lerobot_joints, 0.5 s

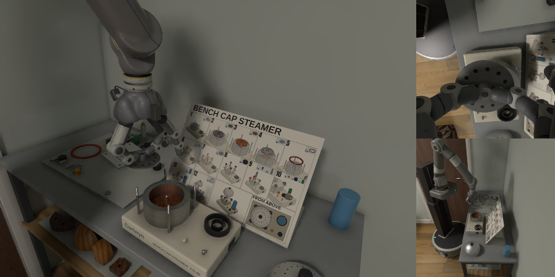R joints 27 17 31 130 -25 42 -12, 455 12 1009, 0 1 -100, 96 27 0, 14, tips 0 -20 157, 30 95 176, 0 17 159, -30 95 176. Torso joints 834. Base. Camera 282 -511 1342, 51 73 -45, 84 -54 7
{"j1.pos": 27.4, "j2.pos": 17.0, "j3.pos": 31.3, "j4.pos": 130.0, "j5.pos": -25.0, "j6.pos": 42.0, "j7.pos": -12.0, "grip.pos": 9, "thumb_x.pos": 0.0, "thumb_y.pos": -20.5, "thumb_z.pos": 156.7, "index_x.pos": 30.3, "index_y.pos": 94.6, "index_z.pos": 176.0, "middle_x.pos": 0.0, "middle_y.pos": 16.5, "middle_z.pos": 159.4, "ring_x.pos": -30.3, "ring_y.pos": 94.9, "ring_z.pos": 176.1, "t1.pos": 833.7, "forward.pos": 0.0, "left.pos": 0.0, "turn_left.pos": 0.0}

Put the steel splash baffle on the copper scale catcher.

{"j1.pos": 26.3, "j2.pos": 30.0, "j3.pos": 25.5, "j4.pos": 123.9, "j5.pos": -33.8, "j6.pos": 36.0, "j7.pos": -9.3, "grip.pos": 0, "thumb_x.pos": 0.0, "thumb_y.pos": -3.3, "thumb_z.pos": 147.2, "index_x.pos": 30.3, "index_y.pos": 94.3, "index_z.pos": 176.2, "middle_x.pos": 0.0, "middle_y.pos": -12.3, "middle_z.pos": 139.5, "ring_x.pos": -30.3, "ring_y.pos": 95.5, "ring_z.pos": 176.0, "t1.pos": 833.3, "forward.pos": 0.1, "left.pos": 0.0, "turn_left.pos": 0.0}
